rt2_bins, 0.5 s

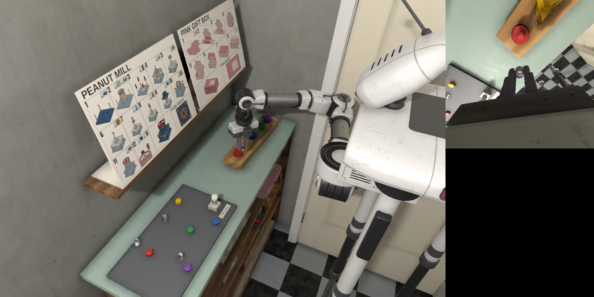R 628 -183 139, 0 0 -100, -61 -79 0, 17. Base. Camera 233 817 1015, 34 -69 -64, -90 -44 1

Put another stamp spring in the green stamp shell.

0 135 32 129 128 129 111 255 128 128 128
